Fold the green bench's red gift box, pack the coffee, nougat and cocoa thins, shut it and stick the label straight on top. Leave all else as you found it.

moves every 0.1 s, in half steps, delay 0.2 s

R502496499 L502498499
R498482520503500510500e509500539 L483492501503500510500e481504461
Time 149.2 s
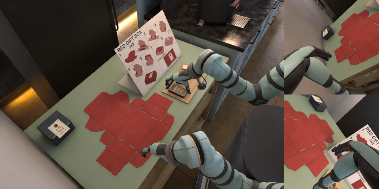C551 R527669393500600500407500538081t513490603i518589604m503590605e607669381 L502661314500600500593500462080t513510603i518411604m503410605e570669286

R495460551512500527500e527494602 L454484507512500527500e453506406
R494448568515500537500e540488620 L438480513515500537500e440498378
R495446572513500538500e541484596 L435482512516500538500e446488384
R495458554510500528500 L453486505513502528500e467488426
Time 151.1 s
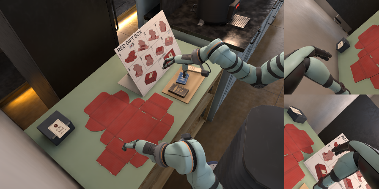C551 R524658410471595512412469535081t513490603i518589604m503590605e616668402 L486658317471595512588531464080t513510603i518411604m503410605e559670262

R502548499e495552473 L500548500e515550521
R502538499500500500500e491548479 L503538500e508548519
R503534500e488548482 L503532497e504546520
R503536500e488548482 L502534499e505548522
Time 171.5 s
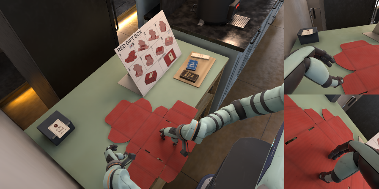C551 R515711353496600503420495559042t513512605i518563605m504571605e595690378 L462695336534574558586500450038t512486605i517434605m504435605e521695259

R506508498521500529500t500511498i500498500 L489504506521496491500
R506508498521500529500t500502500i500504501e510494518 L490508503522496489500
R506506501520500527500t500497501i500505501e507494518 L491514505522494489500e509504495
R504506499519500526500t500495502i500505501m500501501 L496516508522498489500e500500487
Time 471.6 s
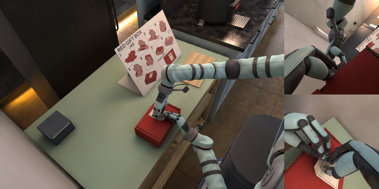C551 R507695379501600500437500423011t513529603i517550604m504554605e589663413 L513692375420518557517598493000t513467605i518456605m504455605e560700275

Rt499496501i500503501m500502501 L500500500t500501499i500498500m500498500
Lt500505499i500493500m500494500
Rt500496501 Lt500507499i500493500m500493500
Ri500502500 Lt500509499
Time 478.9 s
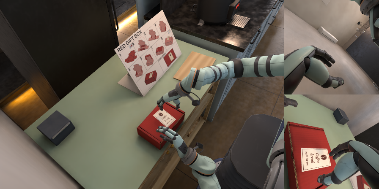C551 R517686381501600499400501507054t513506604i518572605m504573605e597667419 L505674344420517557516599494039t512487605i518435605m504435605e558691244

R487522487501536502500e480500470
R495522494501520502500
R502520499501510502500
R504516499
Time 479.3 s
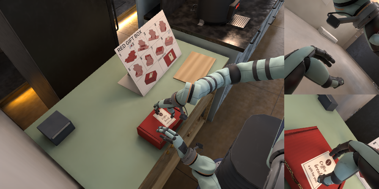C551 R511691376501600500409501541054t513506604i518572605m504573605e590667410 L505674344420517557516599494039t512487605i518435605m504435605e558691244

R503508500498494501500
R503502500500488500500
R502502499500486500500
R502500499499484498500
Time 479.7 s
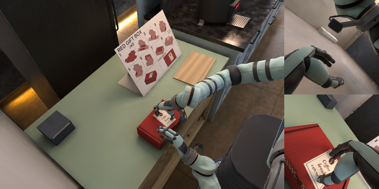C551 R511695376500600500409500542054t513506604i518573605m503572605e591668409 L505674344420517557516599494039t512487605i518435605m504435605e558691244

R503500500499484498500
R503500500500486500500
Rm501501501
R502500499499496498500
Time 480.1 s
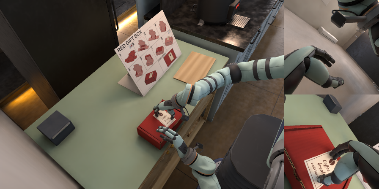C551 R511695376500600500406500534054t513506604i517573605m503572605e591667412 L505675344420517557516599494039t512487605i518435605m504435605e558691244

hold
Rm501502501
hold
R502504499497500497500
R502506499498500494500
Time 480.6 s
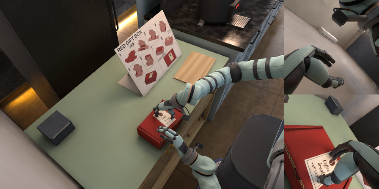C551 R511695376500600500405500530054t513506604i518573605m503572605e592667413 L505674344420517557516599494039t512487605i518435605m504435605e558691244

R500508500496498493500m501503501
R500510500496498493500
R502512499498494494500m501503502
R502512499499490496500
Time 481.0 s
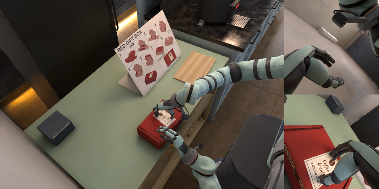C551 R511695376502600499405503530054t513506604i518572605m503572605e591667412 L506674344420517557516599494039t512487605i518435605m504435605e558691244

R502512499499488496500m501504502
R500512497499486496500i501500501
R502512496497486497500m501505502
R502512496496486495500m501506502
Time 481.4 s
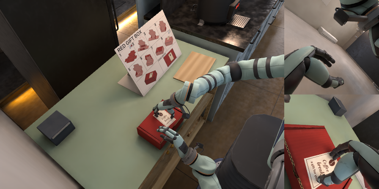C551 R511695376503600500403503524053t513506604i517572605m503571605e591666413 L506674344420517557516599494039t512487605i518435605m504435605e558691245

R502512496498486494500m501506502
R502512496499488496500m501507502
R502512496499492496500
Ri502499500m502508502
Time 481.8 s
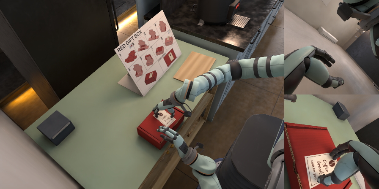C551 R511695376502600500401502515054t513506604i517573606m503571605e592666415 L506674344420517557516599494039t512487605i518435605m504435605e558691245

hold
hold
R502500496498498494500m502508501
R502486496m502509501
R500474497i499500500
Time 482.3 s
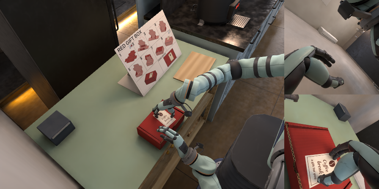C551 R511695376503600500401503513054t513506604i519573606m503572605e592665415 L506674344420517557516599494039t512487605i518435605m504435605e558691245

R502466499m499499500
R504476499m499494499
Rm499494499
Rm499496499
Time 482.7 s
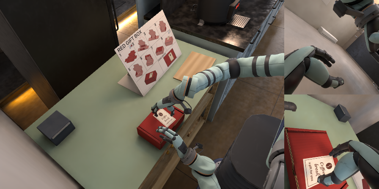C551 R510690375505600500401505513057t513506604i518572606m505579606e590663415 L505675344420517557516598494039t512487605i518435605m504435605e558691244

R501498502
hold
Rt500498500i499503500m500495499
Rt500493501i498508500m500482492
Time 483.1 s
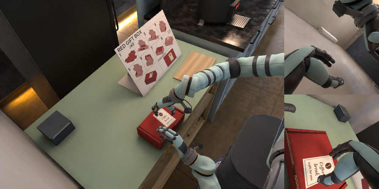C551 R511690376505600499401505513054t513506604i518572606m503573605e590663415 L505674344420517557516599494039t512487605i518435605m504435605e558691244

Rt500488500i496513499m501467474
Rt500486499i496513498m502470466
Ri497509498m502482467
hold
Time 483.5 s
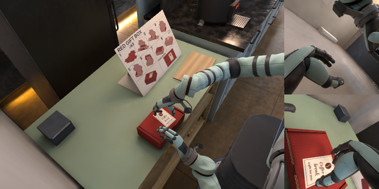C551 R511689376505600499401505513055t512497605i515583605m504547589e590663416 L505674344420517557516599494039t512487605i518435605m504435605e558691244

Rm500499492
Rm500500497
hold
hold
hold
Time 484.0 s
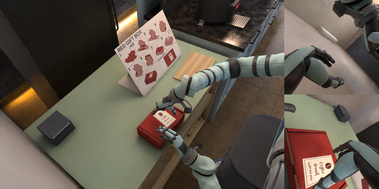C551 R511690376505600499401505513061t512490603i513589604m505537563e590663416 L505674344420517557516599494039t512487605i518435605m504435605e558691244

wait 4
R506498498500510500500t500506501i500493502
R509498495501518502500t501509499i500488496
R509498492500522503500t501513494i500484490
R509500492500522503500t500513488i500487486
R508500494501522502500t500511488i500490490e494502487
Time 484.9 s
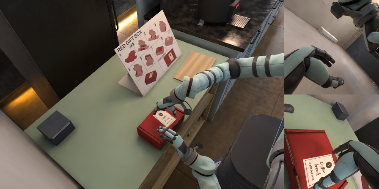C551 R511690375505600499402505519052t513495604i513582605m505537563e590664415 L505674344420517557516599494039t512487605i518435605m504435605e558691244

R508500494501522502500t500511492i501490496e494502487
R508498494501522502500t500510496i500497499
R511498494501522502500t500503498i501496500
R509498495501522502500t500503499i500498500
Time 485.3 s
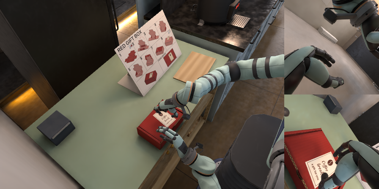C551 R513690374503600499407503536029t513510592i513566592m505537563e589665412 L505674344420517557516599494039t512487605i518435605m504435605e558691244

R508500494501522502500t500500499i500497499
R511500494501524502500t500506499i501493498m500500498
R509498492501522502500t500502500i500499500m499500500
R508498494501522502500t500503500i500496500m500500499e491498486
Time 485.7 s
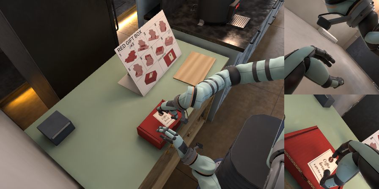C551 R514691372502600499414502551021t513515590i514562591m505537563e588667407 L505674344420517557516599494039t512487605i518435605m504435605e558691244

R511500494501522502500t500499501i499503501m500500501e488488495
R509498495501522502500e486486496
R508498494500520500500e488486495
R506498495500512500500e492492496
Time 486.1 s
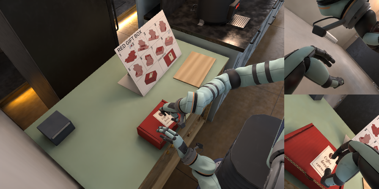C551 R515691371500600500425500566017t513519590i514559591m505537562e587668404 L505674344420517557516599494039t512487605i518435605m504435605e558691244

hold
hold
hold
L489506483
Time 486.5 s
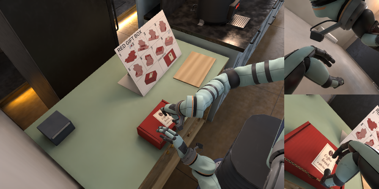C551 R516691370500600500431500573019t513517591i514562591m505537562e585666403 L505675344420517557516599494039t512487605i518435605m504435605e558691244

R503498500 L473516465
R503508500 L471520459
R503518500 L474518462
R504522502500498500500 L485508479
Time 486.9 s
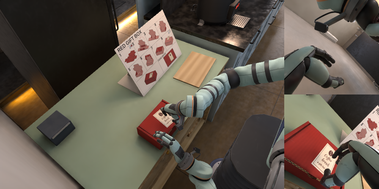C551 R516691370500600500431500573019t513517591i514562591m505537562e585666403 L502677340420517557516599494039t512487605i518435605m504435605e557689241

R504522502 L498500494
R503512503
hold
hold
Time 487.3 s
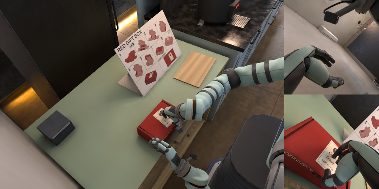C551 R516697370500600500430500572019t513517591i514562591m505537562e586667403 L498680335420517557516599494039t512487605i518435605m504435605e557686237

hold
hold
R503496500
L503496503
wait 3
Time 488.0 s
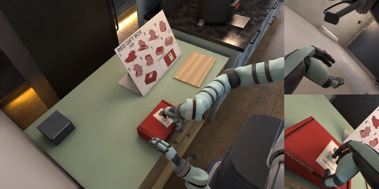C551 R516697370500600500431500572019t513517591i514562591m505537562e587667404 L498679335420517557516599494039t512487605i518435605m504435605e557686238

R504500499
R506502498
R505504496
R505504496
hold
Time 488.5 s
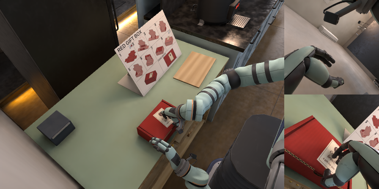C551 R517698370500600500430500572019t513517591i514562591m505537562e587668403 L498679335420517557516599494039t512487605i518435605m504435605e557686238

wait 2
R503500500
hold
R504500502
hold
Rt501500500
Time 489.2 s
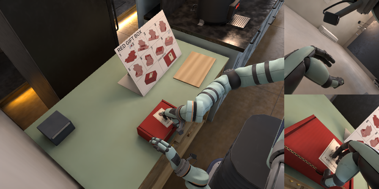C551 R517699369500600500430500572019t513517591i514562591m505537562e587668403 L498679335420517557516599494039t512487605i518435605m504435605e557686238

R501500502
hold
R503500500i500501501
Rt500503500i500498501
Rt500505500i500496501
hold
Ri500495501
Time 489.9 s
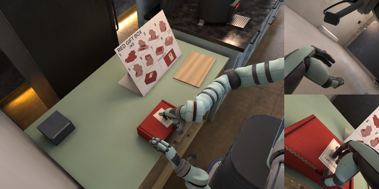C551 R517699370500600500430500572019t514517591i514561591m505537562e587668403 L498679335420517557516599494039t512487605i518435605m504435605e557686238

Rt500502500i500496501
Ri500495501
Rt501502500i501495500
Rt501503500i501495500
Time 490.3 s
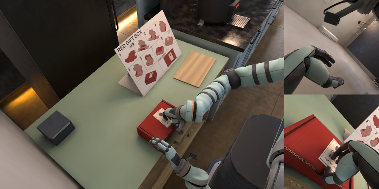C551 R517699370500600500431500572012t514522591i514556591m505537562e587668403 L498679335420517557516599494039t512487605i518435605m504435605e557686238

Rt500503500i500495500
Rt500503500i500496501
Rt500503500i500496501
Rt500503500i500496501
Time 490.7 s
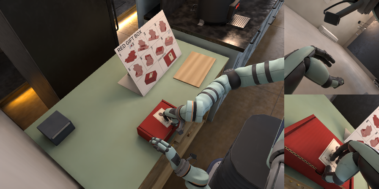C551 R517699370500600500431500572006t515525591i515550591m505537562e587668403 L498679335420517557516599494039t512487605i518435605m504435605e557686238

Rt500503500i501495500
Rt500504500i501495500
Rt500504500
Rt500504500i500498500
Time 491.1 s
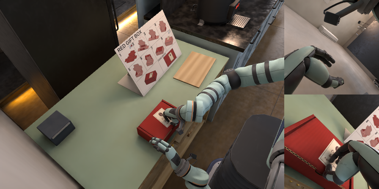C551 R517699370500600500431500572001t515528591i515546592m505537562e587668403 L498679335420517557516599494039t512487605i518435605m504435605e557686238

Rt500505500
hold
Rt500503499
Rt500502498i500497498m500500499
Rt501504497i501495497m500500497
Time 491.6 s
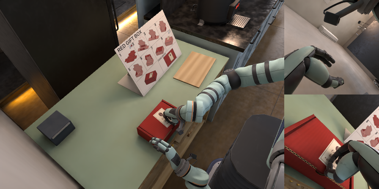C551 R517699369500600500430500572000t514533591i516543592m505537562e587668403 L498679335420517557516599494039t512487605i518435605m504435605e557686238

Rt501507495i501492495
R503502500t502512492i502488492m500500497
R503504500t503515490i503486490m500500497
Ri502486490
R503502500m500500497 L503498500
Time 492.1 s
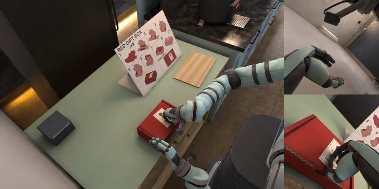C551 R517699370500600500431500572000t515534590i517541590m505537559e587668403 L498679335420517557516599494039t512487605i518435605m504435605e557686238

R504492502
R501484504m500500497
R482484522t502512493i502489492
R465492539t502507496i502494496m500500498e487468519
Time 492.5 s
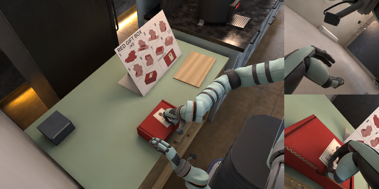C551 R517699369500600500430500572000t514534590i517541591m505537556e587668403 L498680335420517557516599494039t512487605i518435605m504435605e557686238

R475504529t501502499i501499499m500500498
R493514511t501500499i501500499m500501498
R501510502i501500499m500501500
Rm500500502
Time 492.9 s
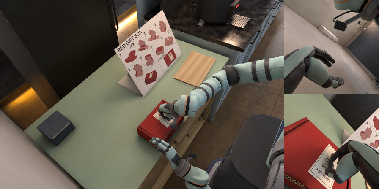C551 R511698375501600500431501572000t514534590i516541591m505537554e585664406 L498679335420517557516599494039t512487605i518435605m504435605e557686238

R502492499t501507496i500495497m500500504
R500482503t502513493i502489493m500500502
R481484521t503516491i503487491m500501500
R465492539m500500498
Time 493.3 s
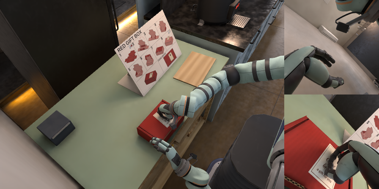C551 R511699375500600500431500572000t514533589i517542590m505537555e585664406 L498680335420517557516599494039t512487605i518435605m504435605e557686238

R476504530i503487490m500500498
R492514512i503486490m500500498
R501510502t503516490
R504500499
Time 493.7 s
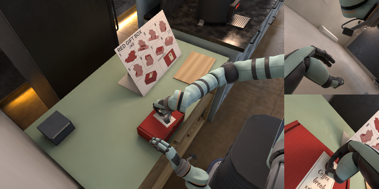C551 R506698381501600500431501572000t514534590i516542591m505538554e584661407 L498679335420517557516599494039t512487605i518435605m504435605e557686238

R504480499t503513491i503488491m500500499
R504454499t502508494i502492494m500500498e492484506
R509422492t501504497i501496497e487474506
R515408487t501500499i501500499m500501498e484466506
